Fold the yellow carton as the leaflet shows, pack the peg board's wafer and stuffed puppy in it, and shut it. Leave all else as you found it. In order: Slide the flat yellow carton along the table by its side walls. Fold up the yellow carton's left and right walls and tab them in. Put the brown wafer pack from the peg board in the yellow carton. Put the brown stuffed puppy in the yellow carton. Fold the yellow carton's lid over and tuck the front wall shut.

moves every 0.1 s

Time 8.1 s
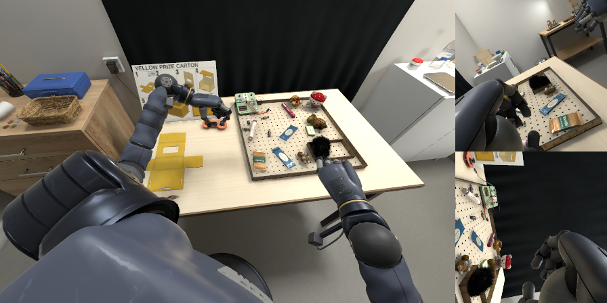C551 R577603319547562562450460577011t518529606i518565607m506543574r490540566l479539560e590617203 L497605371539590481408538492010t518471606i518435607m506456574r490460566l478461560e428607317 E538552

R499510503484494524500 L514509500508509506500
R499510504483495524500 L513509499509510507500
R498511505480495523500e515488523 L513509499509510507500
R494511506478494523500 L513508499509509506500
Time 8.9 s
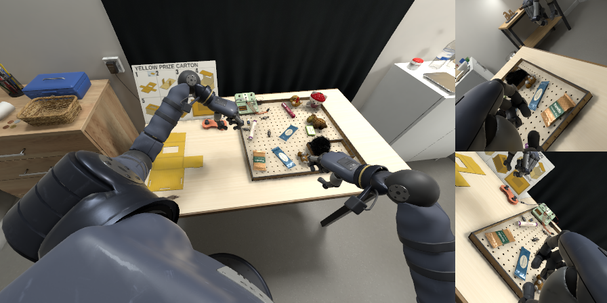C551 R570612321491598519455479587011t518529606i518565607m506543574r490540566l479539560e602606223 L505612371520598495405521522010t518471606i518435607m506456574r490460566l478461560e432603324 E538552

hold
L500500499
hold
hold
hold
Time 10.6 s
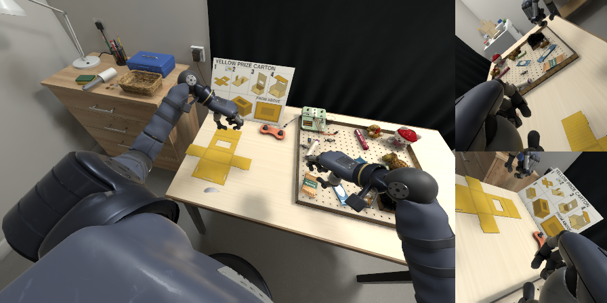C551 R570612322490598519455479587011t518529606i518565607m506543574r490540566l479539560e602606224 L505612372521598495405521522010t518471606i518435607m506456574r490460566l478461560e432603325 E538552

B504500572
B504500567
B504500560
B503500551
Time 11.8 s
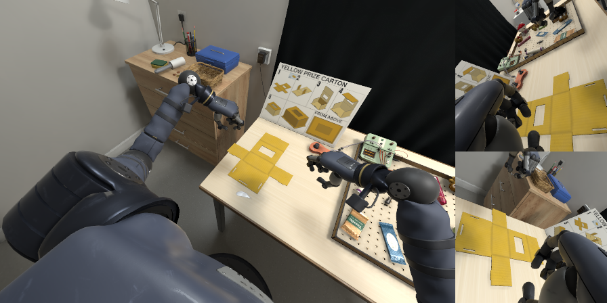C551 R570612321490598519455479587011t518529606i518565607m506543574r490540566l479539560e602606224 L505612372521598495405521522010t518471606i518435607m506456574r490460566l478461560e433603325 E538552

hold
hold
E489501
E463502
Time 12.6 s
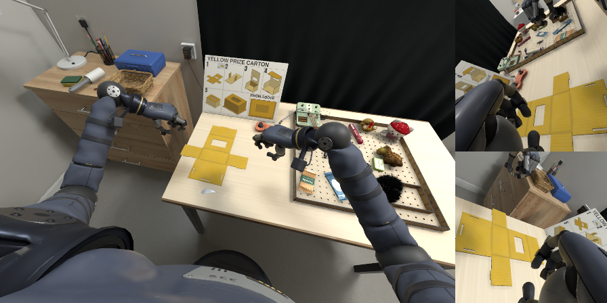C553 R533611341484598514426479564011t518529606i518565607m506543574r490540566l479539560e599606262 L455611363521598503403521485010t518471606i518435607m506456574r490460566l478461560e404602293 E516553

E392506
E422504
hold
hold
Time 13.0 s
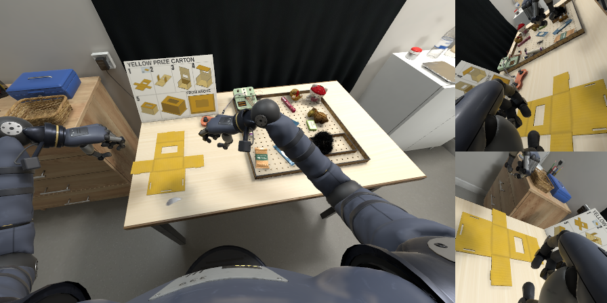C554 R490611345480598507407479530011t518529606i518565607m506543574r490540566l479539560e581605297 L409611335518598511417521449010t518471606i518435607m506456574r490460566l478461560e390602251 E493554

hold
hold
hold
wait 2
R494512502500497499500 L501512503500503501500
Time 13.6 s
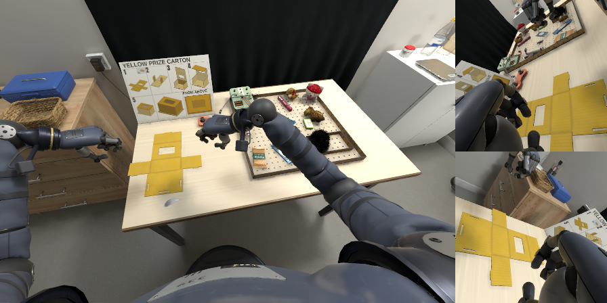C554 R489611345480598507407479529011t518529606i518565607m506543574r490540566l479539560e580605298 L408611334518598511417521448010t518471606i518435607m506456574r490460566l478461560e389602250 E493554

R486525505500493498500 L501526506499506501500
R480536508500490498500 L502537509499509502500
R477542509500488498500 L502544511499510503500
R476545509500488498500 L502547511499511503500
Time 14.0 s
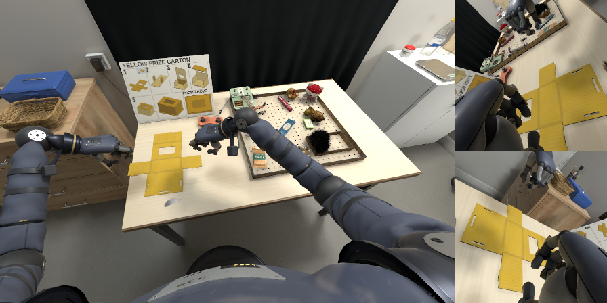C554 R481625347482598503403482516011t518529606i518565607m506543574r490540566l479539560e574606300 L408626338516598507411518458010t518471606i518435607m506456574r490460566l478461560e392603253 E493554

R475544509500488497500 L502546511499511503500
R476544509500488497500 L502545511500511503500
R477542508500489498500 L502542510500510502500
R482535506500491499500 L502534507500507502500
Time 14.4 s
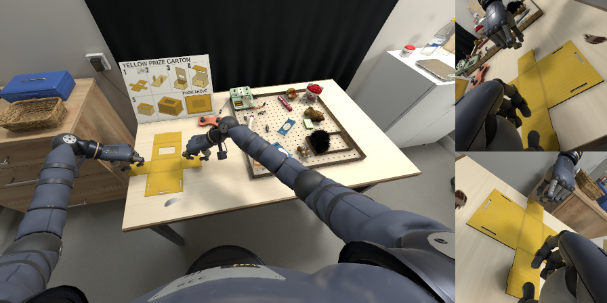C554 R470647351486599499401486497011t518529606i518565607m506543574r490540566l479539560e560606303 L409648342514599503404514474010t518471606i518435607m506456574r490460566l478461560e396604262 E493554

R489526504500494499500 L502524504500504502500
R495520501 L501517501
R500516499 L503514500
R512510497 L512508497
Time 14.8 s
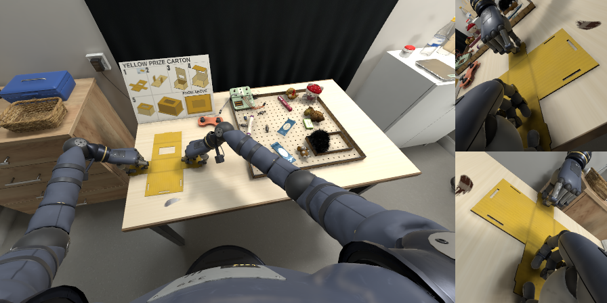C554 R468654352487599499401487493010t517530606i518565607m506543574r490540566l479539560e554605303 L410654344512599504404513476010t518471605i518435607m506456574r490460566l478461560e399604265 E493554

R523504494 L523504494
R531503492 L531504492
R534503492t500498502 L534504491t501501502
R535502492 L535503491
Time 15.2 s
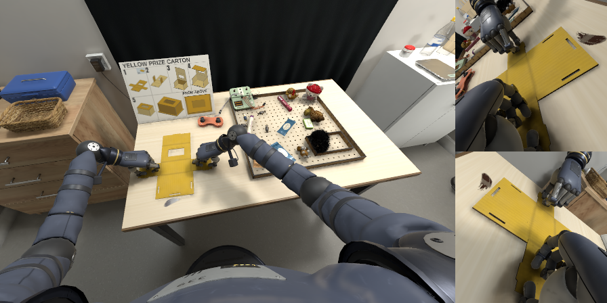C554 R481655349487599499401487493009t517530605i518565607m506543574r490540566l479539560e565608300 L423655340512599504404512476009t517470605i518435607m506456574r490460566l478461560e401609260 E493554

R534502492t501497502 L534503490t501502502
R534502492t501497502 L534503490t500502502
R534503492 L534502491
R530503493 L529502493t500503503
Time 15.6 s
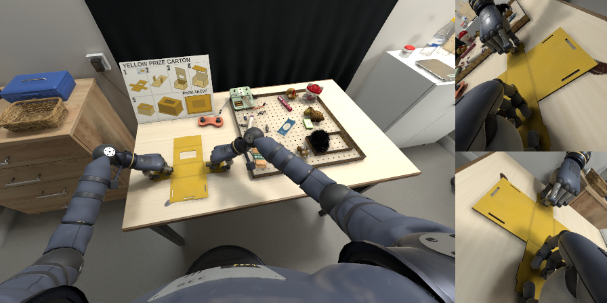C554 R495654346486599500401486493009t518530605i518565607m506543574r490540566l479539560e578609295 L437655337512599504404512476010t517471606i518435607m506456574r490460566l478461560e406613256 E493554

R523503494t500497503 L522502494
R514499496t500496503 L512499496
R508495499 L501496497
R510494503 L479495497
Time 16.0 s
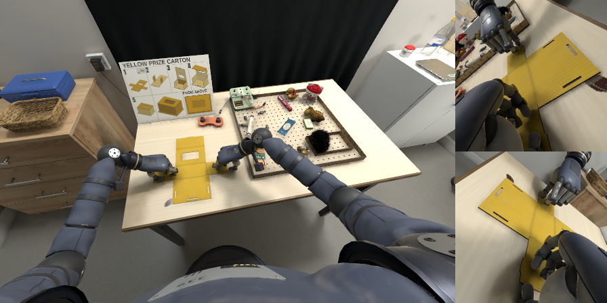C554 R500653344487599499401487493013t517527608i518565607m506543574r490540566l479539560e583609292 L440653335512599503404512477012t517473608i518435607m506456574r490460566l478461560e407614253 E493554

R514494504t500500499 L461495496t501500500
R510496502t500502498 L470496496t500499498
R504499501 Lt500498498
hold
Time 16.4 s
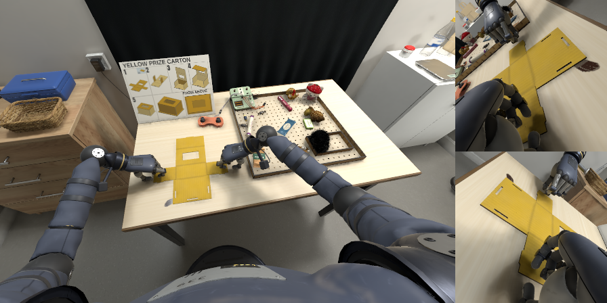C554 R504652345487599499401487493011t518528606i518565607m506543574r490540566l479539560e586608292 L430652334513599503404513476011t518472606i518435607m506456574r490460566l478461560e402612252 E493554

hold
R495503501 L494504501
R490506502 L489507501
R492509502 L491509501
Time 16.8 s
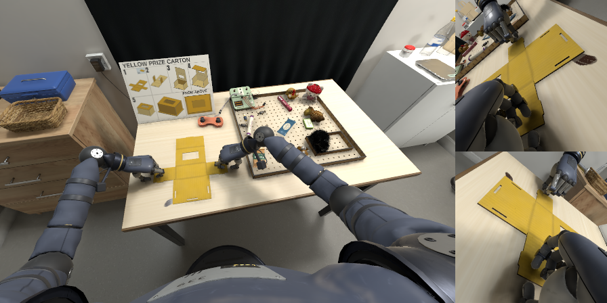C554 R502654346487599499401487493011t518529606i518565607m506543574r490540566l479539560e584608293 L427654334512599503404513476010t518471606i518435607m506456574r490460566l478461560e402611253 E493554

R498509501 L497508500
L501505500
hold
R500503500
Rt501499502 Lt500501502
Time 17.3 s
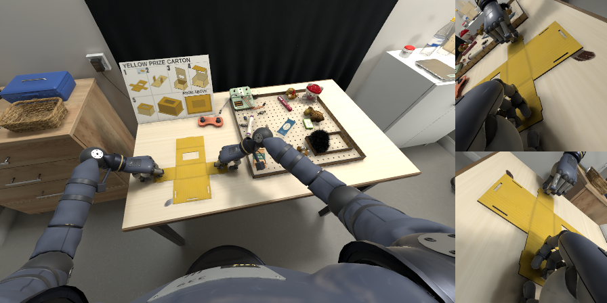C554 R501655346487599499401487493010t517530605i518565607m506543574r490540566l479539560e583609293 L427655335512599504404513476010t517471605i518435607m506456574r490460566l478461560e402611253 E493554

R499503500500499500500 L502504499i500500501
R496502498t501498502 L506502498
R493502496 L510501498e506505497
R492502496 L509501499i499500501
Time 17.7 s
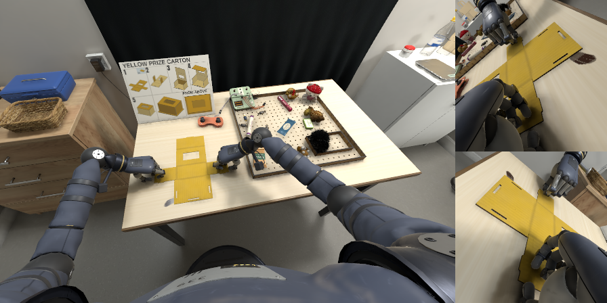C554 R500655346487599499401487493011t517529606i518565607m506543574r490540566l479539560e582609293 L429655334512599503404513476010t517471606i518435608m506456574r490460566l478461560e403612252 E493554

R494501497 L507501500
R497499498 L504499500500499499500t501501501i500500499
R498497498500500502500t500500501 L503497500500500498500
R498495499500500503500 L502495500500500497500
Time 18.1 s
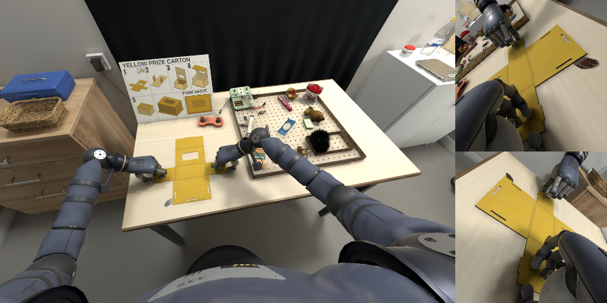C554 R499654345486599499401486492013t518527608i518565607m506543574r490540566l479539560e582609293 L430654334513599503404514476012t518473608i518435607m506456574r490460566l478461560e403612252 E493554

R499492499500500503500t500502499 L502492500501500497500t500499499
R498489499499500503500 L502489499501500497500t500498499
R497488499499500503500t500503498 L503488500500500497500
R496487499t500504498 L504487501500500498500t500497498
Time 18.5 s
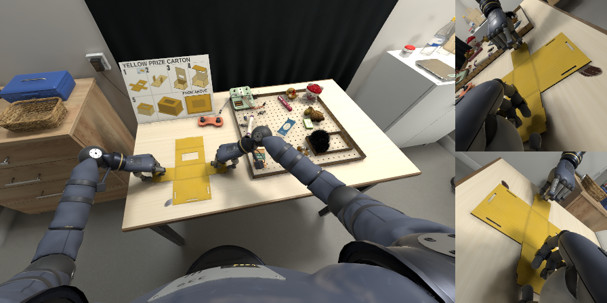C554 R498651345483598498402483493013t517526608i518565607m506543574r490540566l479539560e583609293 L431650334517598504405517476013t518474608i518435607m506456574r490460566l478461560e403612252 E493554

R495486499500500501500 L506486501t500496498
R494485499t500505498 L507486501t500495497
R492486498500500501500 L508486501
R491486498t501505498 L510486502500500499500t500495498
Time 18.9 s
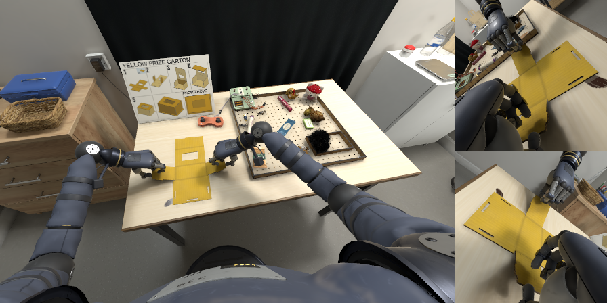C554 R496644345481598499402481493013t517527607i518565607m506543574r490540566l479539560e583608294 L433644334518598504405518476012t517473606i518435607m506456574r490460566l478461560e402612253 E493554

R489487498t501506498 L511487502
R488488498 L512489502t500495499
R488489497500500501500 L512490502
R487491497 L513491502500500499500
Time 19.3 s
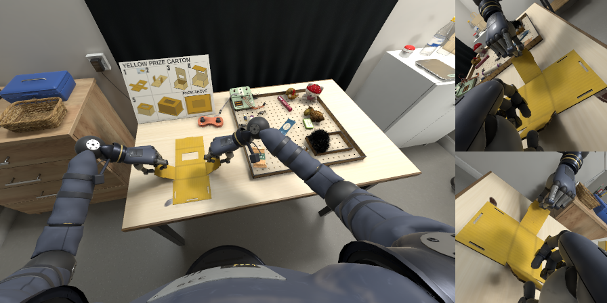C554 R492638344481598499402481493009t517530605i518565607m506543574r490540566l479539560e581607296 L437638335518598505405519476009t517470605i518435607m506456574r490460566l478461560e403612254 E493554

R486492497 L514491502
R486493497 L515493502t501499501
R486494498t501500501 L515494502t501500502
R485495497499500501500 L516495502500500499500
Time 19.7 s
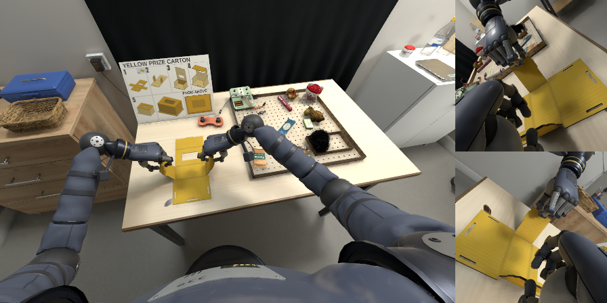C554 R486635343480598499402480493007t518532604i518565607m506543574r490540566l479539560e577607298 L442634336519598505405520476007t517468605i518435607m506456574r490460566l478461560e404612256 E493554

R485496497t500498502 L516496502t501502502
R486497497 L515497502
R488498498t500497503 L513499502t501503502
R493503499 L508504501
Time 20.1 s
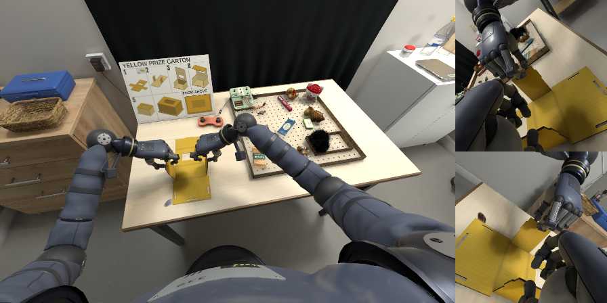C554 R481633342479598498402479493008t517531605i518565607m506543574r490540566l479539560e573607299 L448633337520598505405520476008t517469606i518435607m506456574r490460566l478461560e407613258 E493554

R497508499t500497502 L504509500t501503502
R498512499500500500500t500496503 L503512499t500504503
R497514499 L503513499
R498513499t501493505 L502512500t501507506
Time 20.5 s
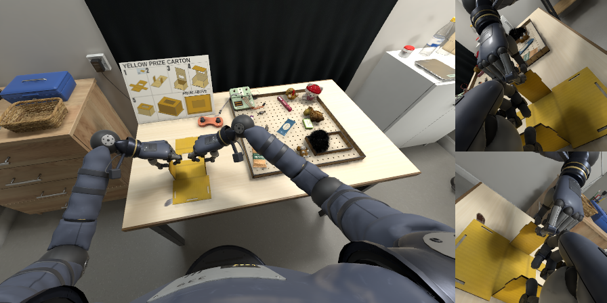C554 R478634342479598499403479493005t517535602i518565607m506543574r490540566l479539560e572607300 L450634338520598506405521476005t516465602i518435607m506456574r490460566l478461560e407613258 E493554

Rt501491506 Lt502510508
Rt502488508 Lt502512509
Rt502487509 Lt502514509
Rt501493504 Lt502516510
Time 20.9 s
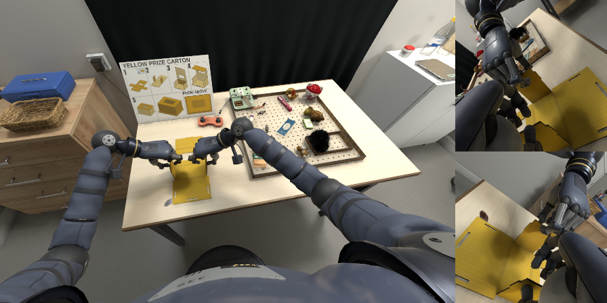C554 R479637341480598499402480493015t518525609i518565607m506543574r490540566l479539560e572608299 L450634338520598506405521476004t517464602i518435607m506456574r490460566l478461560e407613258 E493554

Rt500499500 Lt502517510
Rt500502499 Lt502517509
Rt499503498 Lt502517508
Rt499504497 Lt502517508
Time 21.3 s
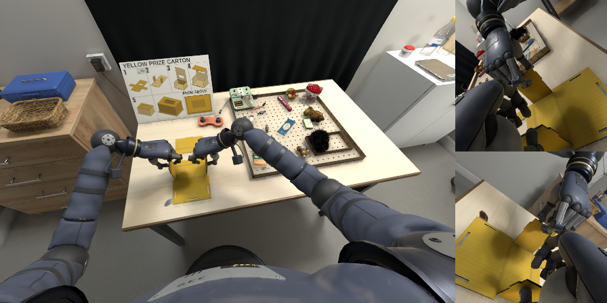C554 R479637342479598499402479493016t518524609i518565607m506543574r490540566l479539560e572608299 L450633338520598506405521476008t518469603i518435607m506456574r490460566l478461560e407613258 E493554

Rt499504497
Rt500504498 Lt502515507
Lt502513506
Rt500503499 Lt502512505
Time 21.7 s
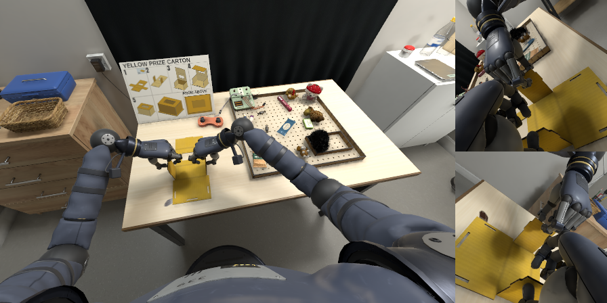C554 R479637342479598499402479493012t517528606i518565607m506543574r490540566l479539560e572608299 L450633338519598506405520476012t517473604i518435607m506456574r490460566l478461560e407613259 E493554

Rt500502499
Lt502510503
Lt502508503
Lt502507502
Rt500499500
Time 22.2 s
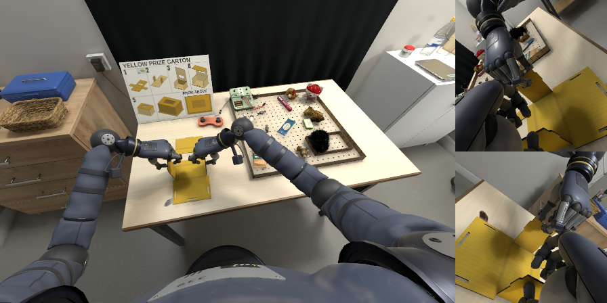C554 R479637342479598499402479493010t517530606i518565607m506543574r490540566l479539560e572608299 L450633338519598506405520476012t517472603i518435607m506456574r490460566l478461560e407613258 E493554

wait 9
Rt500501500
hold
hold
hold
Lt503509503
hold
hold
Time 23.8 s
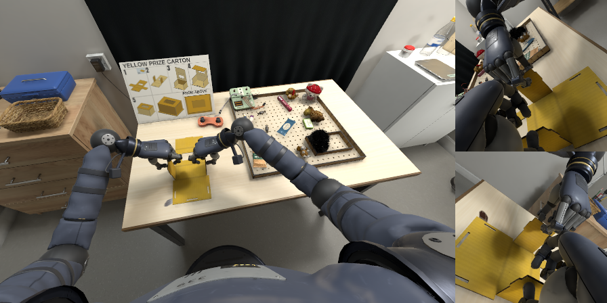C554 R479637341479598499402479493011t517529606i518565607m506543574r490540566l479539560e572608299 L450633338519598506405520476011t518472603i518435607m506456574r490460566l478461560e407613258 E493554

L501513498
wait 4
R499501501500499500500t501500500i500498500 L501513497t501510504i500502501
Rt500500501i500495500 Lt500503504i501504501
Lt500502503i501505500
Ri501495500 Lt501502504i501505500
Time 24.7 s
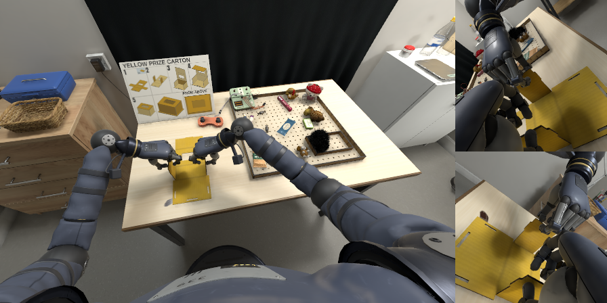C554 R479637341479598499403479492009t517529607i518561608m506543574r490540566l479539560e572608299 L450634337519598506405520476006t516469601i518439608m506456574r490460566l478461560e407613258 E493554

Ri501495500 Lt501503506i500505500
Ri501495500 Lt500504502i500505500
Ri500495500 Li500505500
Ri500495500 L500500499i501505500
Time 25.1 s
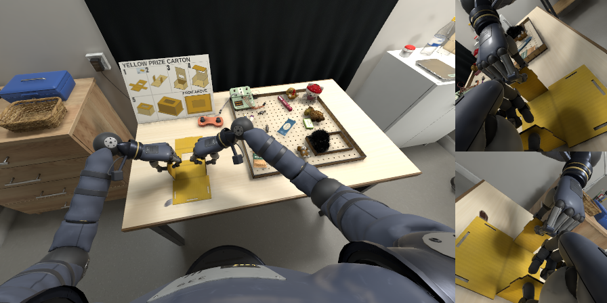C554 R479637341479598498403479492006t517529607i519556608m506543574r490540566l479539560e572608298 L450636336520598505405520476009t517474607i519445608m506456574r490460566l478461560e408614257 E493554

R500501500501500500500i500495500 L500501499501499500500t500497500i500502499
R500502500502500501500t501506498i501497498r500500499l500500499 L500502499503499500500t501490497i501506495m500500498r500500498l500500498
R501501497505500501500t501512495i502493494m500500497r500500497l500500498 L500501498505500501500t501484494i502510492m500500497r500500497l501500497
R501500495508500501500t502518491i503488490l501500497 L501499496508500501500t502483492i503513490m500500497r500500497
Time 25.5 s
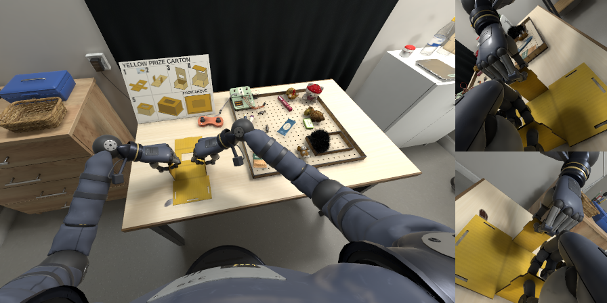C554 R479637341478598502403479491000t518534605i520550606m506543573r490540565l478539559e573609297 L450637336519598509405521476000t518467605i520451604m506456572r490460564l479461558e408614254 E493554

R501499493511500502500t502515491i502489491m500500497r500500497 L502499493511500502500i502510493m500500497r500500497l501499498e502506481
R501499491513500502500t502517491i502486491m500500497r500500497l501501497 L501499491513500502500t502483491i503514491m500500497r500500497l500500498e503507476
R502500490515500502500i503485490m500500497r500500497 L502500489515500502500i503516490m500500497r500500497l500500498
R502500488516500503500t502517490m500500497r500500497l500500498 L502501488516500503500t502483490m500500497r500500497l500500498
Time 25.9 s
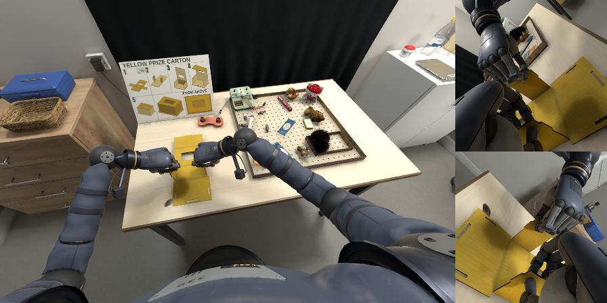C554 R479637338476595520403478487000t518535606i520550606m506543569r490540561l479540555e578611292 L450636333516595527405522480000t518465606i520451606m506456568r490460561l479460555e408617244 E493554

R502501486517500503500t502518489m500500497r500500497l500500498 L503502486517501503500t502483489i504516488m500500497r500500497l500499498
R502503485518500503500 L503504485518501503500
R503505484518500503500m500500497r500501498l500501498 L503506484518500503500m500500497r500499498l500499498
R503506484518500503500 L504508483518500503500
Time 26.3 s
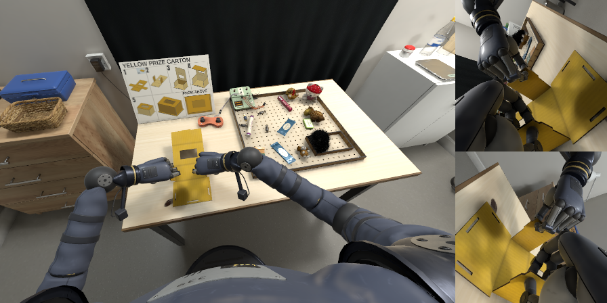C554 R480637334472587541404478482000t518535606i520550607m506543566r490540558l479540553e584615282 L451636329513587549404522485000t518465606i520451607m507456566r490460558l479459553e410618228 E493554

R502508484518500503500 L504510484518500503500
R502510485518500503500m500501499r499501499l500501499 L503511485517500502500m500499499r499499499l500499499e514498460
R502511486518500503500 L502513486518501502500e515497462
R503512488518500503500 L502514487518501503500
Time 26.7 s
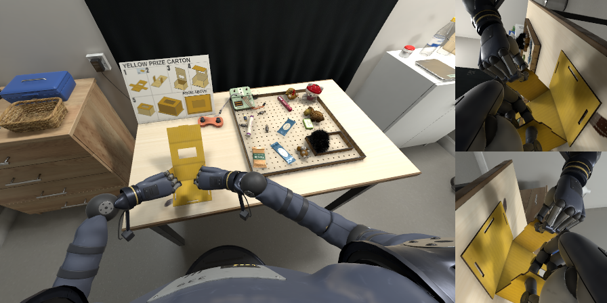C554 R481639327468569565405479475000t517536606i520550607m506544563r490541557l478541551e589618268 L452638322509568573403521492000t517465606i520451607m507455563r490458557l478458551e415618211 E493554

R502514489517500503500t503517489m500501499r500502499 L502515488517500503500i504516487r500498499
R502515490516500503500 L502516490516500503500
R501515491515500502500 L502517491515500503500
R501514492514500502500 L502516492514500502500
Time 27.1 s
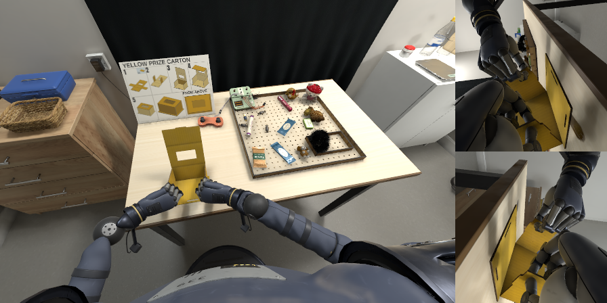C554 R482643323465549580406482471000t517536606i520550607m506545563r490543556l478542551e591620256 L453643318506549587402518497000t517465606i520451607m507455563r490457556l478458551e420615199 E493554

R501513494512500502500 L501514494512500502500
R501511495510500502500 L501512496510500502500
R500508497508500501500i504484488 L501510498507500501500
R500506498505500500500 L501507499505500500500
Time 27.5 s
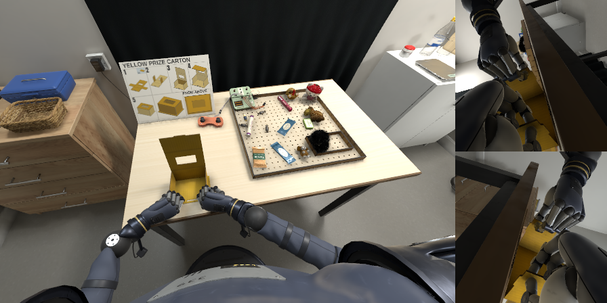C554 R482647320464535587407484468000t516536606i519550607m506545562r490543556l478542551e590620249 L453646316504535594401516499000t516464606i520451607m507455563r490457556l478458551e427615195 E493554

R500504500502500500500 L501505500t504484490i504517485
R500502500
hold
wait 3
R499500501 L500501500500501500500
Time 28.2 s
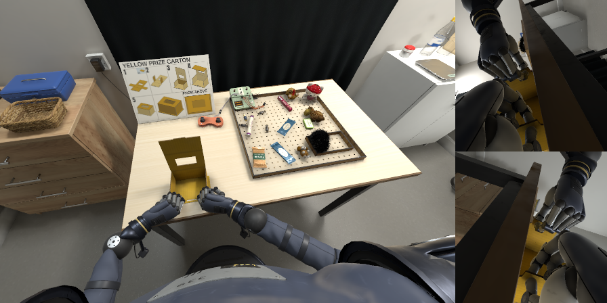C554 R482648320464533587407485468000t516536606i519550607m506545562r490543556l478542551e589620248 L454647316504533594401516499000t516465606i520451607m507455563r490457556l478458551e429615195 E493554

Rt504517490i504484486
hold
hold
R500502500501500500500 L501503500500500500500
R500503500502500500500 L502504500501500500500
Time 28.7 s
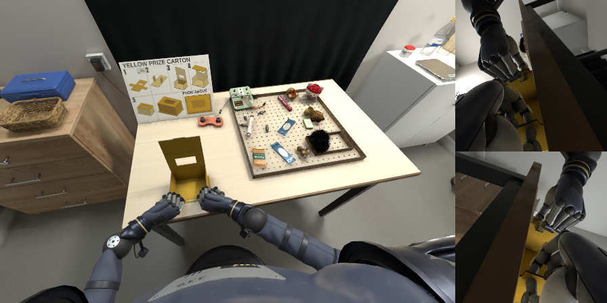C554 R482648320464532588407485468000t516536606i520550607m506545562r490543556l478542551e589621248 L453647315505532595401515500000t516465606i520451607m507455563r490457556l478458551e429616195 E493554

R500503500503499500500 L502505500502500500500
R500504500503499501500 L501505500503501501500
R500504499502500501500 L501505500502501501500
R500504499502500500500 L501504500502500500500
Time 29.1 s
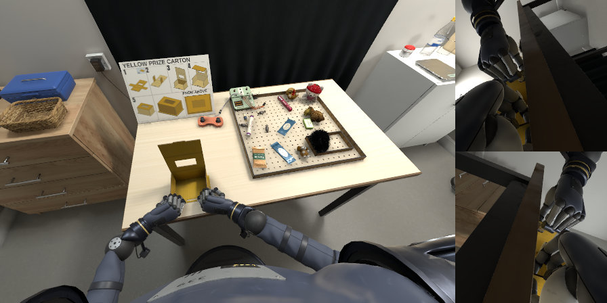C554 R482649320464528589407485467000t516536606i520550607m506545562r490543556l478542551e589621247 L454649315504528596401514500000t516464606i520451607m507455563r490457556l478458551e432616195 E493554

R500504499502500500500 L500504500502500500500e527506504
R500505499502500500500 L500505500502501500500e549509508
R500506499 Lt504485491i504517484e560509515
R500506499 L502507499e559506519
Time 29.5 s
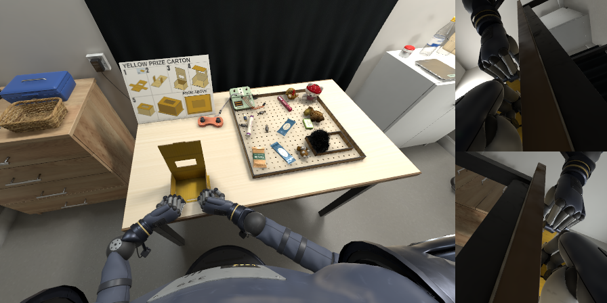C554 R482650320464525590407486467000t516536606i519550607m506545562r490543556l478542551e588621246 L453649315504525597401514501000t516464606i520451607m507455563r490457556l478458551e449619198 E493554

R500506499 Le538502514
L501507499498500500500
hold
hold
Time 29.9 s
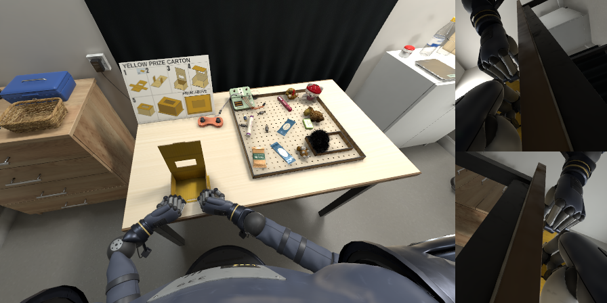C554 R482650320464525590407486467000t516536606i519550607m506545562r490543556l478542551e588621246 L454649315504525597401514501000t515464606i520451607m507455563r490457556l478458551e459619202 E493554

hold
R501503500 L500503499498501500500
R501500500497499499500 L500501500496500499500e491500496
R500499501496500499500t505516491i504484485 L501499501496500499500e487500494
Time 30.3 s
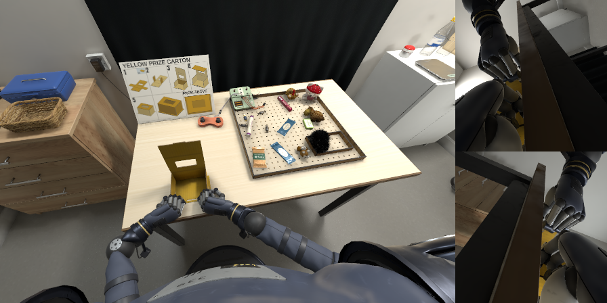C554 R482650320464527589407486466000t516536606i520550607m506545562r490543556l478542551e589621246 L454649315504528596401514500000t515464606i520451607m507455563r490457556l478458551e457619201 E493554

R500497501497500499500 L501497501497501499500e487500496
R500496501497500499500 L501496501497501499500t506485492e488499497
R500496501497499499500 L500497501497500500500e488499497
hold
